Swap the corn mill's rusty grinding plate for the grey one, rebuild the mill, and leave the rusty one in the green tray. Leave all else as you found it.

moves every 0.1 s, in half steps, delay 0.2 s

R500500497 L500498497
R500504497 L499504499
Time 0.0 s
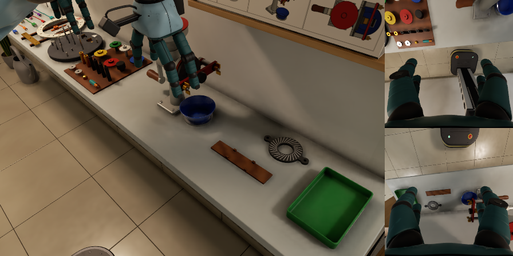C544 R481575368500600500439500579112t519434631i519566631m481566631r481434631e482500294 L417577438500600500561500421112t519566631i519434631m481434631r481566631e343533450

R499518499e500520503 L499518499e503518500
R499536499e500538503 L497536497e503538500
R497554497e500554503 L500552497e503552500
R500560497e503558503 L500560497e503558500
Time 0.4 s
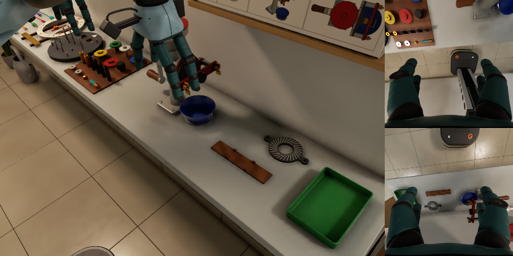C544 R481577368500600500439500579112t519434631i519566631m481566631r481434631e482501294 L417579438500600500561500421112t519566631i519434631m481434631r481566631e343534450

R500560497e503556503 L500560497e501554501
R500552497e501552501 L499552499e501552501
R497538497e497548500 L499538499e503546500
R497520497 Le501534501
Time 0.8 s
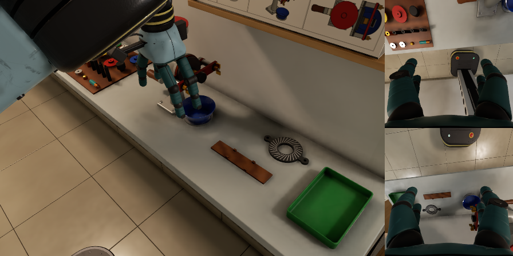C544 R481587368500600500439500579112t519434631i519566631m481566631r481434631e482510294 L418588438500600500561500421112t519566631i519434631m481434631r481566631e343543450

hold
hold
hold
hold
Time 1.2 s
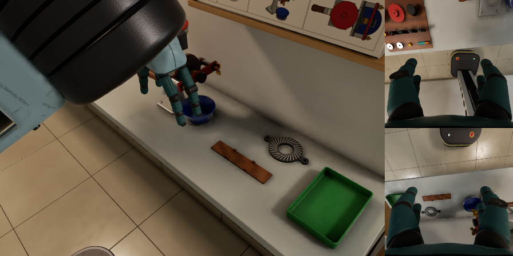C544 R481591368500600500439500579112t519434631i519566631m481566631r481434631e482516294 L417593439500600500561500421112t519566631i519434631m481434631r481566631e343550450

hold
R497500494 B501500501
R495498490500502500500 B503499503
R494498483 B505498506
R490500478500504500500 L500500497 B507498508
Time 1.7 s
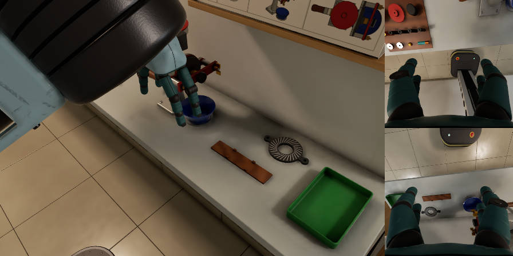C544 R481592368500600500439500579112t519434631i519566631m481566631r481434631e482516294 L417593439500600500561500421112t519566631i519434631m481434631r481566631e343550450

R488500472500504500500 B509498510
R483500468500506500500 B510498512
R481500465500506500500 B512497514
R480500461500508500500 B513496515
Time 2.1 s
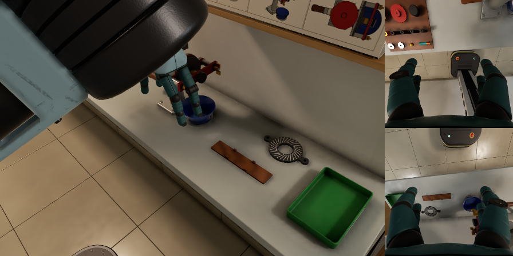C544 R481592368500600500439500579112t519434631i519566631m481566631r481434631e486516294 L418593441500600500563500422112t519566631i519434631m481434631r481566631e343550451

R480500458500508500500 B514496516
R479500453500508500500 B515496517
R475498451499508501500 B515496517
R475498453499508501500 B515496518
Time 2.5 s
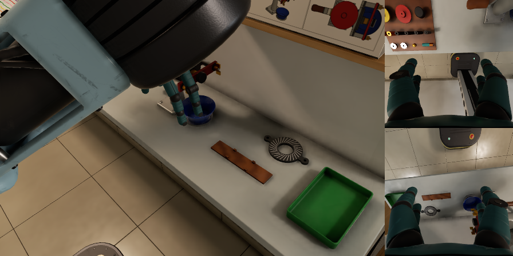C544 R482592369501600501439500579112t519434631i519566631m481566631r481434631e492515295 L418593445500600500567500425112t519566631i519434631m481434631r481566631e342550451

R474500451499508501500 B516496518
R476500452500508500500 B516496518
R478500453500508500500 B515496517
R478498456498508501500 B514496517
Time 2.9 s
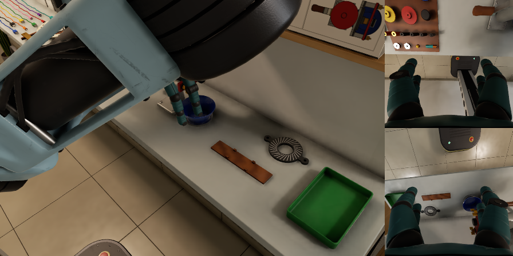C544 R481592368500600500439500579112t519434631i519566631m481566631r481434631e500515297 L417593450500600500570500429112t519566631i519434631m481434631r481566631e342550452

R477498457498508501500 B514497516
R479500461498508501500 B513497514
R480500465 B511497512
R484500469500506500500 B509497511
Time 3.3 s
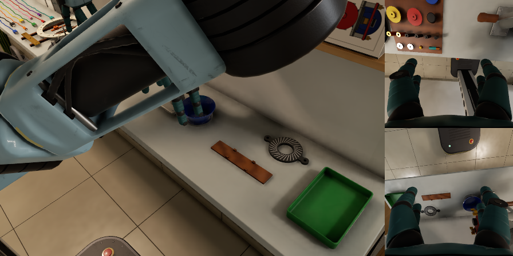C544 R481591368500600501439500579112t519434631i519566631m481566631r481434631e507516299 L417593454500600500574500433112t519566631i519434631m481434631r481566631e341550453

R487498472 B507498509
R490498480500504500500 B506499507
R492500486 B504499504
R495500494 B502499502
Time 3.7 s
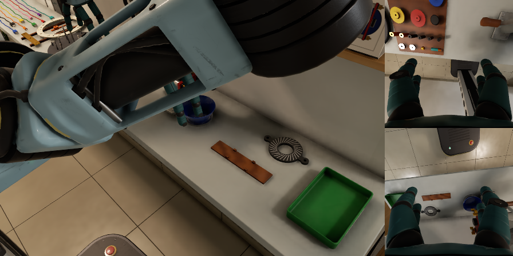C544 R481591368500600501439499579112t519434631i519566631m481566631r481434631e511517300 L417593457500600500576500435112t519566631i519434631m481434631r481566631e341550454

hold
hold
hold
hold
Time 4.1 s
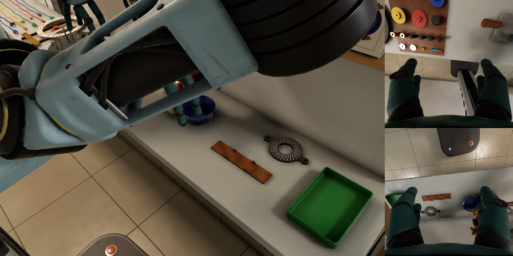C544 R481592368500600500439500579112t519434631i519566631m481566631r481434631e513518300 L417593458500600500576500435112t519566631i519434631m481434631r481566631e341550454

hold
hold
R496500498
R493502500500496503500
R485502503500492507500e507510510
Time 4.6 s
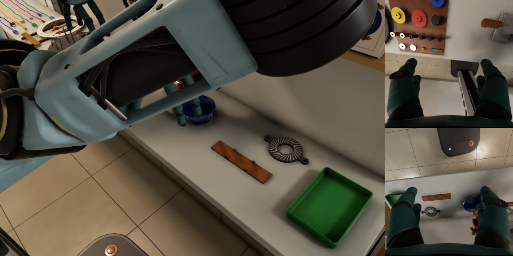C544 R481592368500600500439500579112t519434631i519566631m481566631r481434631e513518300 L417593458500600500576500435112t519566631i519434631m481434631r481566631e341550454

R477504506501488512500e511518515
R470506509499484516500e517526520
R462508512500480520500e519532523
R456508514500478524500e521538526
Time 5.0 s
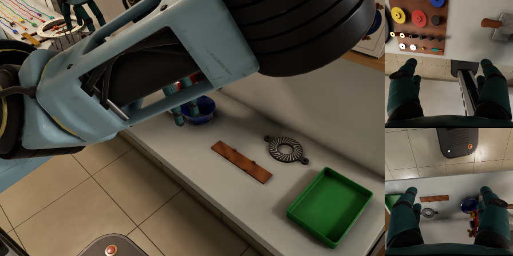C544 R479592369497600500436498577112t519434631i519566631m481566631r481434631e514519302 L417593458500600500576500435112t519566631i519434631m481434631r481566631e341550454

R449508515503476528500e523546525
R443506517503474532500e524554527
R440502519507472537500e523562525
R438498520510470542500e520572525
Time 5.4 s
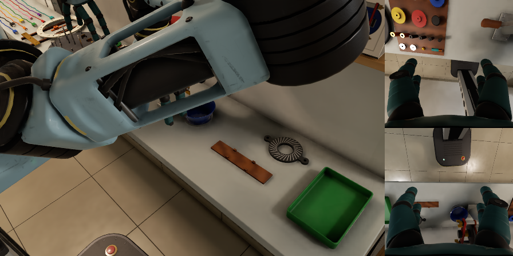C544 R471593371483599498427489568112t519434631i519566631m481566631r481434631e517525306 L417593458500600500576500435112t519566631i519434631m481434631r481566631e341550454

R436494521513472545500e520578518
R438490520513474549500e516584516
R442484522516476553500e513590511
R449480522520480555500e507598503 Le501500502
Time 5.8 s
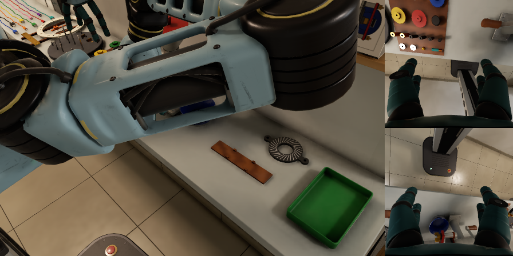C544 R460593375461592497421469553112t519434631i519566631m481566631r481434631e521536311 L417593458500600500576500435112t519566631i519434631m481434631r481566631e341550454

R459476525524484557500e501604494
R470474524526490557500e494604482
R484474526526496557500e488602477
R499476526528502556500e479602468
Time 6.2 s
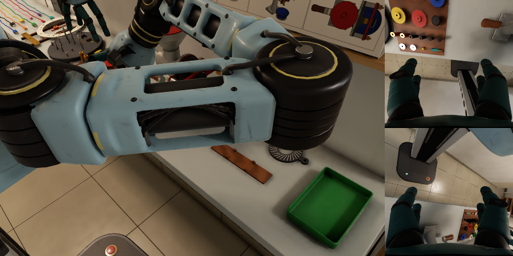C544 R451590379438578499428444540112t519434631i519566631m481566631r481434631e522552312 L417593458500600500576500435112t519566631i519434631m481434631r481566631e341550454

R513480525529508553500e474596460
R528486522529514551500e468588452
R543494518528518546500e463580445
R554502513528524542500e458570442
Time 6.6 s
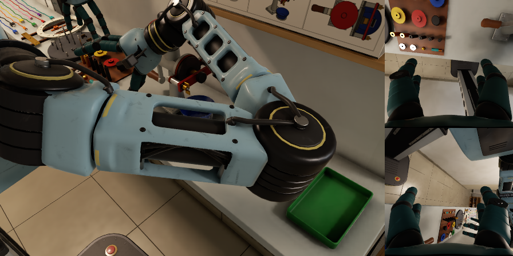C544 R448585384413549509454415525112t519434631i519566631m481566631r481434631e520570308 L417593458500600500576500435112t519566631i519434631m481434631r481566631e341550454

R565512508524528537500e454562437
R570520499523532532500e452550433
R574528493521534526500e452542433
R576534485517534520500e453530435
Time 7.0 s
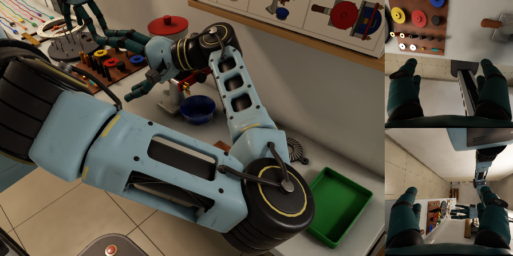C544 R456583388406525524478404515112t519434631i519566631m481566631r481434631e513582297 L417593458500600500576500435112t519566631i519434631m481434631r481566631e341550454

R576540479513534515500e454522437
R573542475511534512500e457514440
R569542470509532509500e459508443
R561540466506530505500e464502450
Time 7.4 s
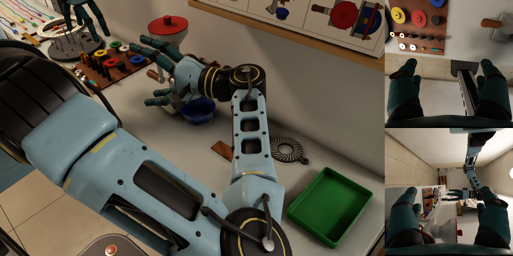C544 R471589387412505547497400505112t519434631i519566631m481566631r481434631e505588285 L417593458500600500576500435112t519566631i519434631m481434631r481566631e341550454

R556538465504526502500e467498455
R547534466503524500500
R541528468502520499500
R533524471500516497500
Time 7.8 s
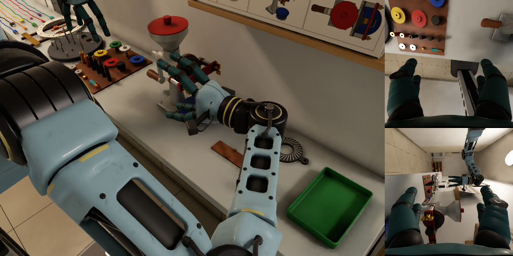C544 R482595382421500561501400501112t519434631i519566631m481566631r481434631e498589276 L417593458500600500576500435112t519566631i519434631m481434631r481566631e341550454

R525518477500512497500
R516514484500508497500
R507506490
R504502495500502500500
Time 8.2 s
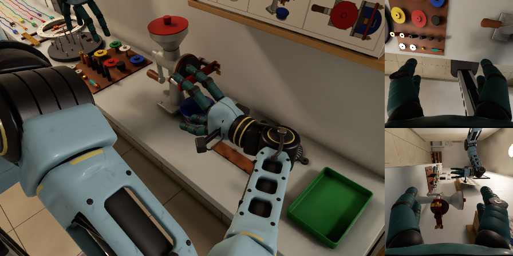C544 R490601377430500571500400500112t519434631i519566631m481566631r481434631e494587270 L417593458500600500576500435112t519566631i519434631m481434631r481566631e341550454

hold
hold
hold
hold
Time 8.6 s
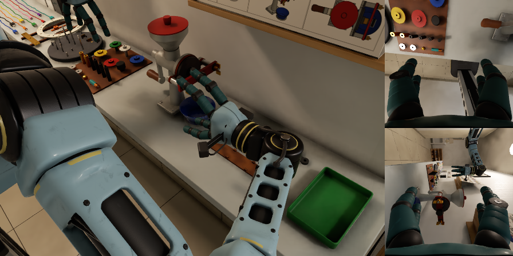C544 R491602376431500572500400500112t519434631i519566631m481566631r481434631e494587269 L417593458500600500576500435112t519566631i519434631m481434631r481566631e341550454

hold
R496498498
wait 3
R504506509
R514512522
R524522540
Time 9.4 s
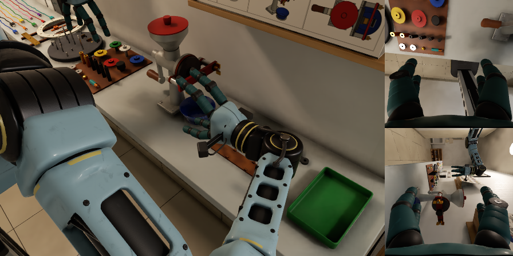C544 R491601376431500572500400500112t519434631i519566631m481566631r481434631e493587269 L417593458500600500576500435112t519566631i519434631m481434631r481566631e341550454

R531530554
R539538568
R545542576
R542540578
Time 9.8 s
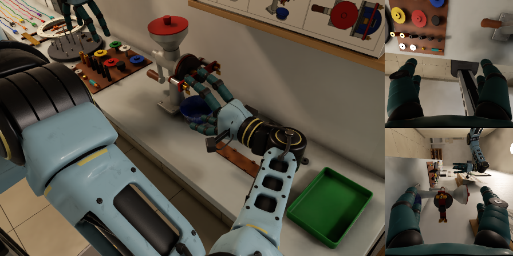C544 R496606383431499572501400500112t519434631i519566631m481566631r481434631e496591276 L417593458500600500576500435112t519566631i519434631m481434631r481566631e341550454

R533536573
R512524558
R493512542500502497500
R488504524
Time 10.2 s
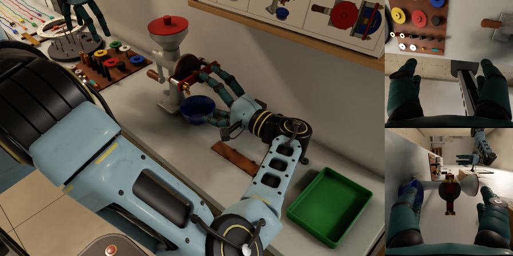C544 R503613397430499572501400500112t519434631i519566631m481566631r481434631e500598292 L417593458500600500576500435112t519566631i519434631m481434631r481566631e341550454

R491500509
hold
hold
hold
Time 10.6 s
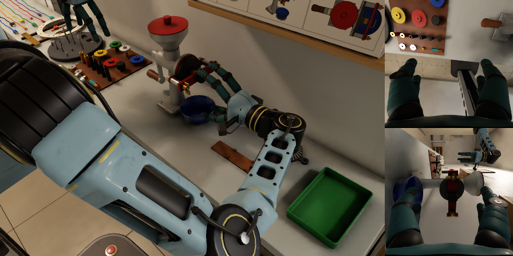C544 R501614401431500572500400499112t519434631i519566631m481566631r481434631e500600297 L417593458500600500576500435112t519566631i519434631m481434631r481566631e341550454

hold
Rt500505502i500497501m500497501r500503501
Rt500530509i500487505m500484506r500513505
Rt500558507i500468509m500466509r500532509
Rt500578494i500452508m500452507r500548508
Rt500573480i500456504m500458504r500544504
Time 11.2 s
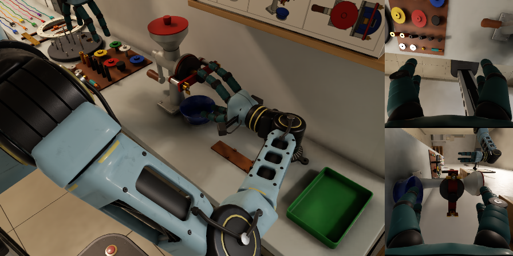C544 R501614401431500572500400499105t519442634i519563632m481562633r481437632e500600297 L417593458500600500576500435112t519566631i519434631m481434631r481566631e341550454

Rt500547479i500471500r500529500
Rt500521487i500486499m500487499r500513499
Rt499509495i500489499m500496499r500505499
Rt497504496i500483495m500493494r500503495
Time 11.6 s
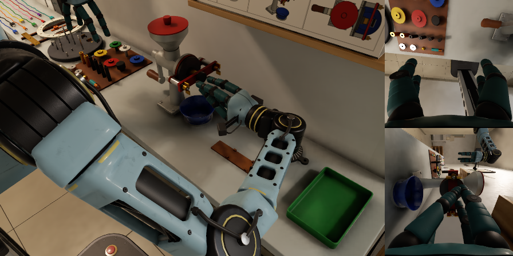C544 R501614401431500572500400499000t519516631i519526641m481520641r481480641e500600297 L417593458500600500576500435112t519566631i519434631m481434631r481566631e341550454

Rt488493500i500479483m500499483r500502484
Rt487487501i500486473m500498471r500503471
Rt488484502i500489468m500504472r500498473
Rt494490501i500494476m500505481r500496481
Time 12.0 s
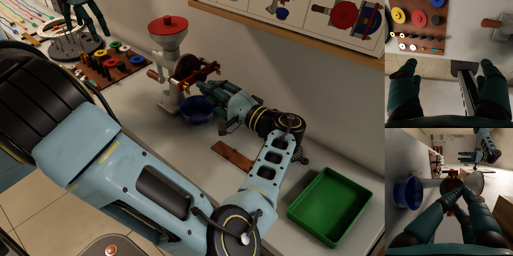C544 R501614401431500572500400499000t515516630i519525639m481508636r481490636e500600297 L417593458500600500576500435112t519566631i519434631m481434631r481566631e341550454

Rt495493500i500499489
Ri500503498m500504497r500496497
Rt498498500i500501497m500501497r500498497
R494496499t499500500i500500497m500500497r500500497
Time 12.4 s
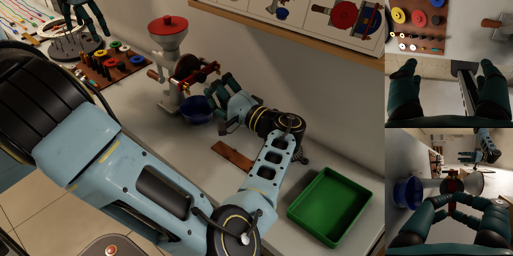C544 R501614401431500572500400499000t504502632i519513611m481511610r481489610e500600297 L417593458500600500576500435112t519566631i519434631m481434631r481566631e341550454

R486490498i500498496
R476482498498500501500t499501500
R469478498r500500499
R468480503
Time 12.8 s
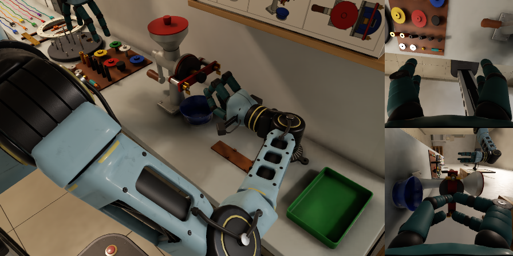C544 R501614401431500572500400499000t502500632i519514608m481513606r481487607e499600296 L417593458500600500576500435112t519566631i519434631m481434631r481566631e341550454

R471486508
R478494514500500500500
R480496517e492510513
R485498513
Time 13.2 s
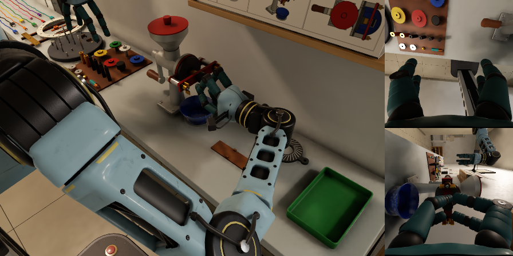C544 R496610401431500572500400500000t501500632i519513606m481512606r481487606e499599294 L417593458500600500576500435112t519566631i519434631m481434631r481566631e341550454

R490498507
hold
hold
hold
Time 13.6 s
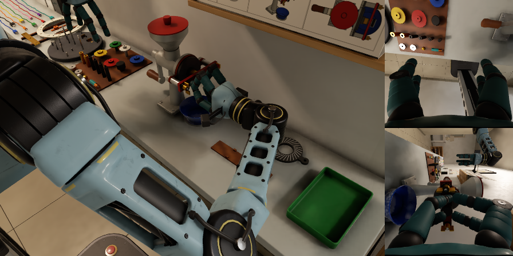C544 R493610404431500572500400501000t501500632i519513606m481512606r481487606e498601295 L417593458500600500576500435112t519566631i519434631m481434631r481566631e341550454

R493482493
R484470484
R473472473
R464490464
R463516465
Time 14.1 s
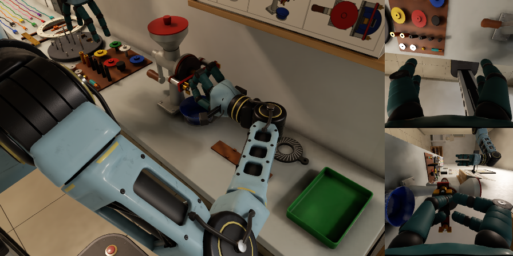C544 R492608404431500573500400500000t501500632i519513606m481512606r481487606e498600294 L417593458500600500576500435112t519566631i519434631m481434631r481566631e341550454

R469538473
R490550493t500498501
R511550512
R530534528
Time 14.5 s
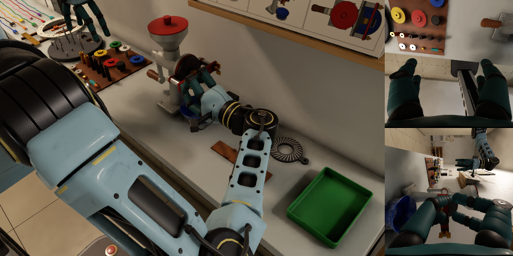C544 R486609398431500573500400500000t501503631i519513606m481512606r481487606e496599287 L417593457500600500576500435112t519566631i519434631m481434631r481566631e341550454

R538514536t499496502
R536484533t499495502
R528460525
R509446506t499498500
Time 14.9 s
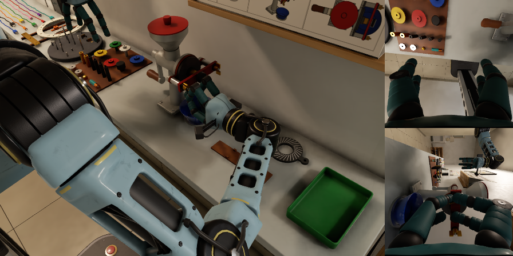C544 R490616401431500572500400500000t502501633i519513606m481512606r481487606e496602293 L417593458500600500576500435112t519566631i519434631m481434631r481566631e341550454

R489446488t499502499
R470460472t499504498
R460480462t500506498e486494456
R459508460
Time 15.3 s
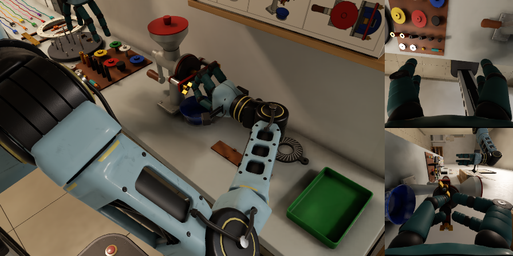C544 R493609404431500572500400501002t501495634i519513606m481512606r481487606e499599295 L417593458500600500576500435112t519566631i519434631m481434631r481566631e341550454

R465534469t500503499
R483550487
R505554506t500499500
R528540525
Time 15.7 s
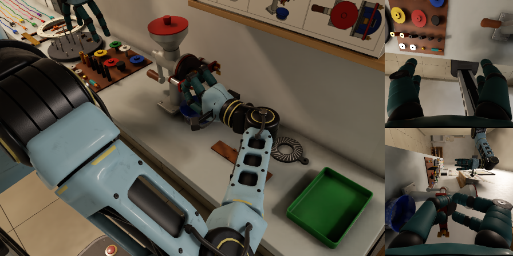C544 R488607398431501573500400501000t501502632i519513606m481512606r481487606e496599287 L417593457500600500576500435112t519566631i519434631m481434631r481566631e341550454

R537522535
R537492535t499495501
R531468529t498496501
R514448512
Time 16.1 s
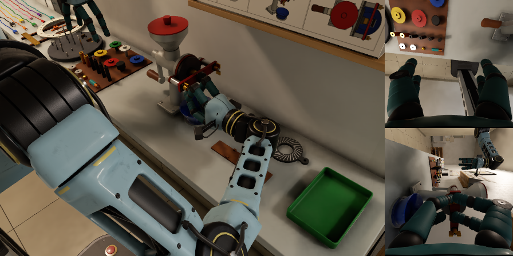C544 R489615400431500572500400500000t502504631i519513606m481512606r481487606e496602293 L417593458500600500576500435112t519566631i519434631m481434631r481566631e341550454

R496444495
R475454476
R464474464t499503498
R459502460t499504498
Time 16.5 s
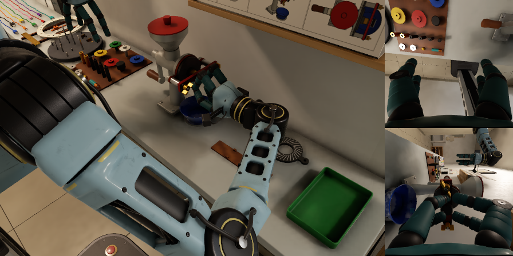C544 R493609404431500572500400501000t501496634i519513606m481512606r481487606e499600295 L417593458500600500576500435112t519566631i519434631m481434631r481566631e341550454

R463526465t500503498
R477548482
R497554500
R521546519t499499500
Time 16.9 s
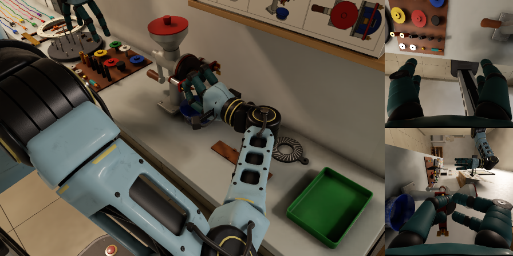C544 R487607398431501573500400501000t501502632i519513606m481512606r481487606e497598287 L417593457500600500576500435112t519566631i519434631m481434631r481566631e341550454

R535528531
R538500536t499498501
R535474531t498497501e514502537
R520452518t498498501
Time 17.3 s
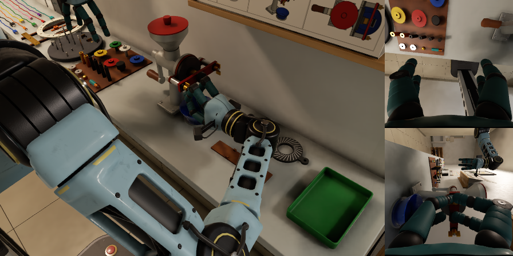C544 R488615399431500572500400500000t502505630i519513606m481512606r481487606e496601292 L417593458500600500576500435112t519566631i519434631m481434631r481566631e341550454

R503444500t499498501
R482450481t499500500
R467466467t499501499
R459494460
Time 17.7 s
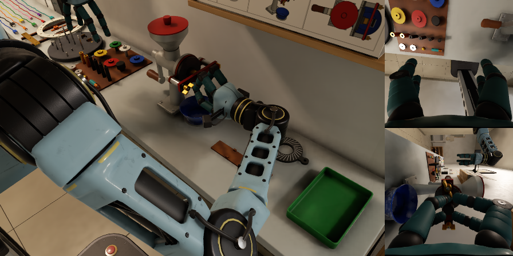C544 R494609404431500572500400501000t501498633i519513606m481512606r481487606e498600295 L417593458500600500576500435112t519566631i519434631m481434631r481566631e341550454

R460520462t499502499
R472542475t499502499
R491552494
R513548515
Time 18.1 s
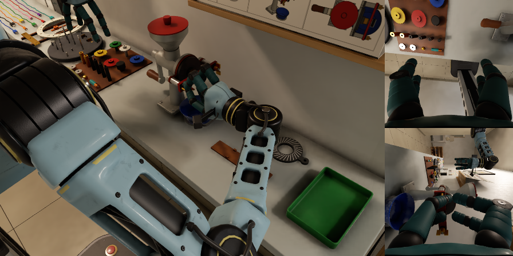C544 R488607398431501573500400501000t501500632i519513606m481512606r481487606e497598288 L417593458500600500576500435112t519566631i519434631m481434631r481566631e341550454

R531536529
R537508535
R537482535t499497500
R526458523t499497500
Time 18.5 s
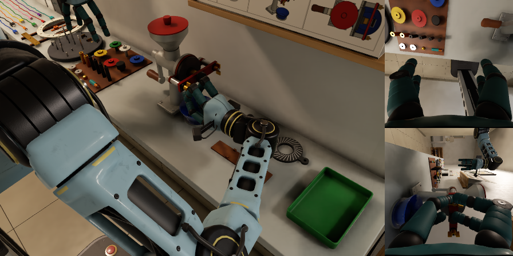C544 R489615399431500572500400500000t501504631i519513606m481512606r481487606e496601291 L417593458500600500576500435112t519566631i519434631m481434631r481566631e341550454

R507446507
R485448486
R469460471e495490462
R463486462
